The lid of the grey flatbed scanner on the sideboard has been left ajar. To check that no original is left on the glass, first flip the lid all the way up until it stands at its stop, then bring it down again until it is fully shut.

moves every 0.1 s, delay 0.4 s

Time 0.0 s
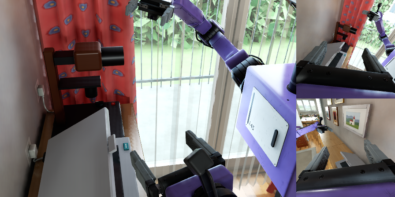C532 R497561457469507405406482530094e566607554 L505584347458507591590491542094e607608293

hold
R499504497501502498500
R497510491503505496500
R495519483505509492500
R493526476507513488500
R491531472509516486500
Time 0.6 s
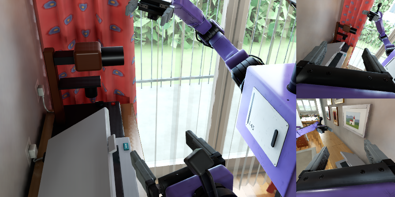C532 R497561457469507405406482530094e565607554 L506584347458507591590491542094e608608293

R490534470510517485500
R490535470510517485500
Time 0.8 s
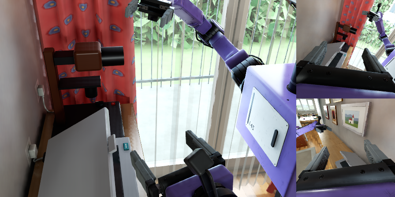C532 R497563456466509406407484532094e565607554 L505584347458507591590491542094e608608293

R491536471510518485500
R491536472510518485500
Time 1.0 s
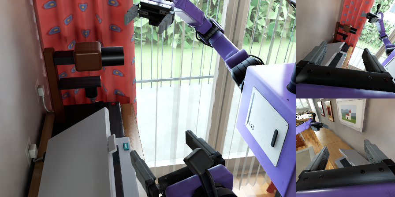C532 R495567452460516410408489538094e565605553 L505584347458507591590491542094e608608293

R491536472510518485500
R491536472509518484500
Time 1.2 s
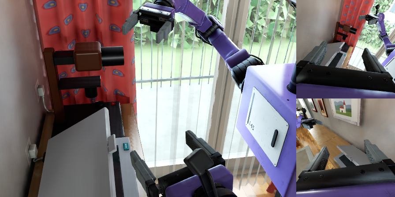C532 R494573447454524415412494546094e564602552 L505584347458507591590491542094e607608293

R491537472509518484500
R492537473510518484500
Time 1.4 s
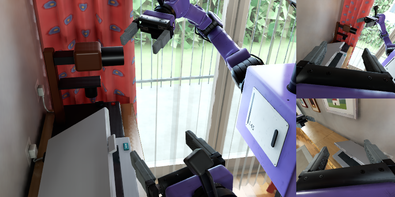C532 R493577443450531419415498552094e562598550 L505584347458507591590491542094e607608293

R492537474510518485500
R492537474510517485500
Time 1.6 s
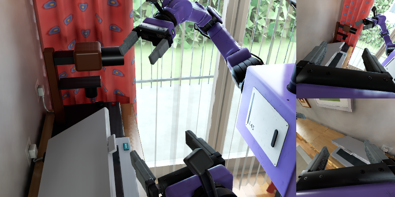C532 R491584437444542429422502562094e560592547 L505584347458507591590491542094e607608293

R492537474510517485500
R492538475510517485500
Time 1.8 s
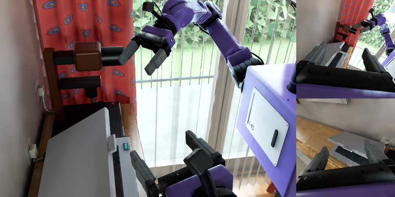C532 R489591433442551437429506570094e558585542 L505584347458507591590491542094e607608293

R492538476510518485500
R492539477509518485500
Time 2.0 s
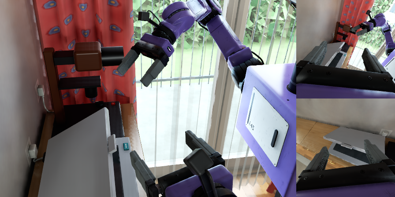C532 R488597429441559446437507577094e556579535 L505584347458507591590491542094e607608293

R492539478509517485500
R491540481509517484500
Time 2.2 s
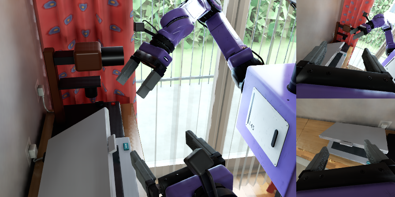C532 R487603424441567455445508583094e553573528 L505584347458507591590491542094e607608293

R490540483510517484500
R491537487509515486500
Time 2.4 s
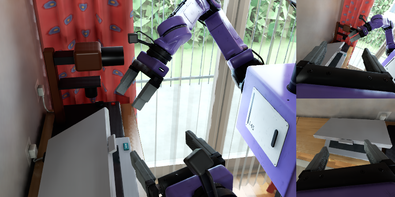C532 R485609420443575465455507589094e550569519 L505584347458507591590491542094e607608293

R492531491507512489500
R495521496505508493500
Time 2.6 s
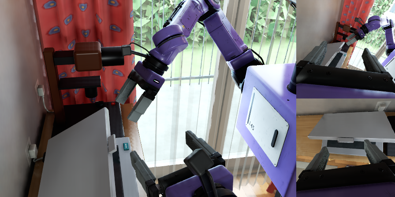C532 R484615417447581474464506593094e547566510 L505584347458507591590491542094e607608293

R497511499
R499504501501502499500
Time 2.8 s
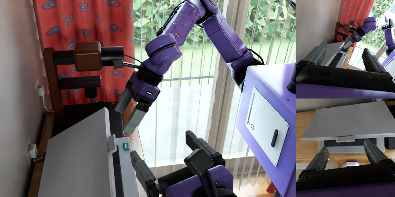C532 R482622414453587484474504597094e544566501 L505584347458507591590491542094e607608293

hold
hold
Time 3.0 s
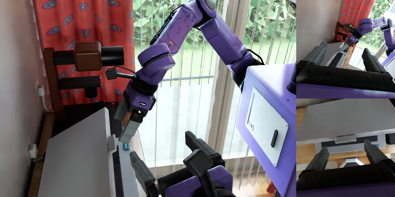C532 R481627412458590491481501598094e541567494 L505585347458507591590491542094e607608293

hold
R496510498
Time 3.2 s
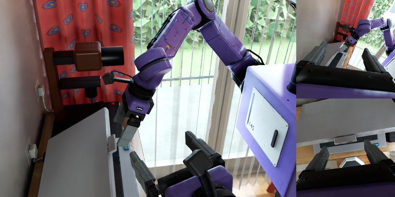C532 R480629412459591493483500599094e540568491 L505585347458507591590491542094e607608293

R493519497
R490527497
R489527497
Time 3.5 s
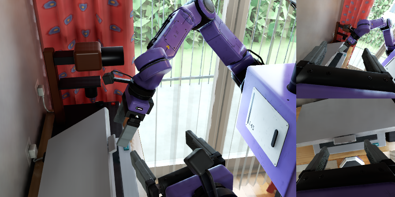C532 R480629412459591494484500599094e540568491 L505584347458507591590491542094e607608293

R491520499 L500500500
hold
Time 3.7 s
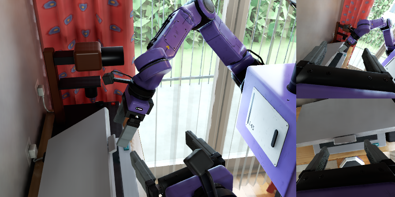C532 R480629412459591493484500599094e539568490 L505584347458507591590491542094e607608293

hold
R500500500500501500460
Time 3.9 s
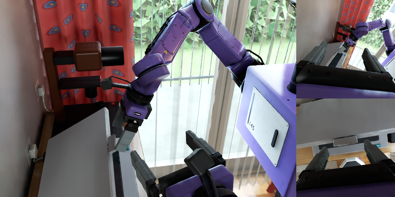C532 R479634412459591494484500599094e538569489 L506584347458507591590491542094e607608293

R501500500500501500460
R500500500500500500460
